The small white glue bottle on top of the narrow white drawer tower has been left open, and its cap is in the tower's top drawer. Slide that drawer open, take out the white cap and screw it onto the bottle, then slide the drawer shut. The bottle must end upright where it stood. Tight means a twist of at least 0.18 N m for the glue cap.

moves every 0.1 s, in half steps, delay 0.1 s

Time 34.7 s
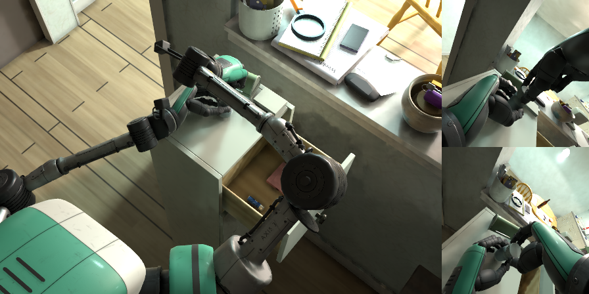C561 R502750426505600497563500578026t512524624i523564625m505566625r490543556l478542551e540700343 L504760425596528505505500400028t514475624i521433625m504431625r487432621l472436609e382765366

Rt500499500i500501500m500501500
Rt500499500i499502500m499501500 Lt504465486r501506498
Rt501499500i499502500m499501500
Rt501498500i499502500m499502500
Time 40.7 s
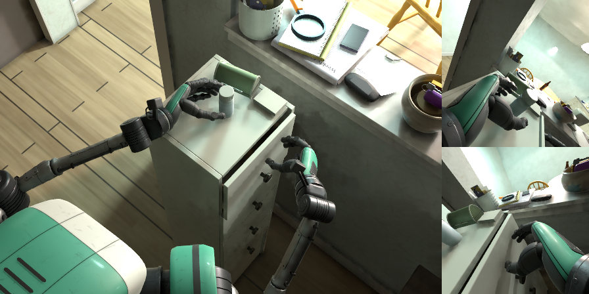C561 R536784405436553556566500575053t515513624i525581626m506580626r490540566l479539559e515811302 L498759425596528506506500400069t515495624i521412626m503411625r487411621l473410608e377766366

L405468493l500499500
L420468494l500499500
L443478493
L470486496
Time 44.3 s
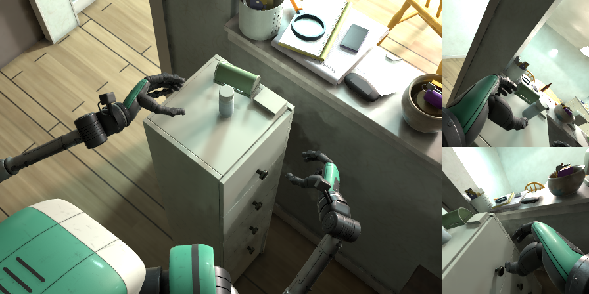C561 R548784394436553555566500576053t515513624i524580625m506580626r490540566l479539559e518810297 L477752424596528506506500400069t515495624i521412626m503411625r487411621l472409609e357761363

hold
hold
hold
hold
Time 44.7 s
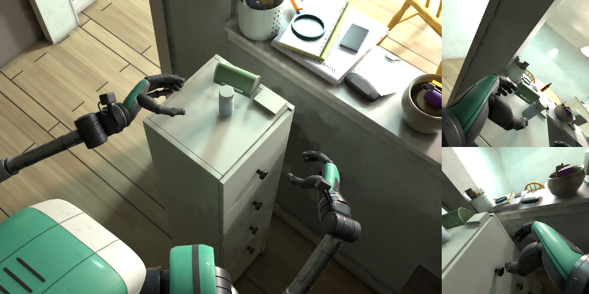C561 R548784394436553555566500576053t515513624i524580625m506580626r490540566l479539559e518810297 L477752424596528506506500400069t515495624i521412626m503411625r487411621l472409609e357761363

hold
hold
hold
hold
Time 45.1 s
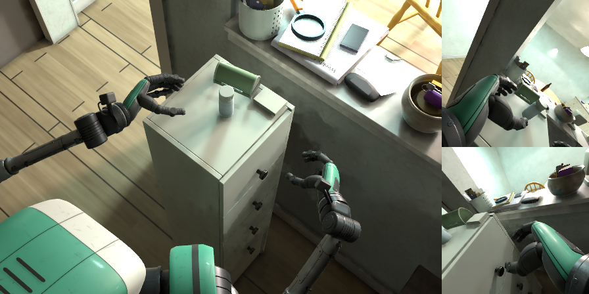C561 R548784394436553555566500576053t515513624i524580625m506580626r490540566l479539559e518810297 L477752424596528506506500400069t515495624i521412626m503411625r487411621l472409609e357761363

hold
hold
hold
hold
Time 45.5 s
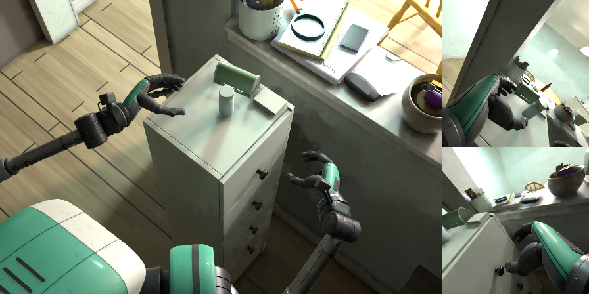C561 R548784394436553555566500576053t515513624i524580625m506580626r490540566l479539559e518810297 L477752424596528506506500400069t515495624i521412626m503411625r487411621l472409609e357761363

done
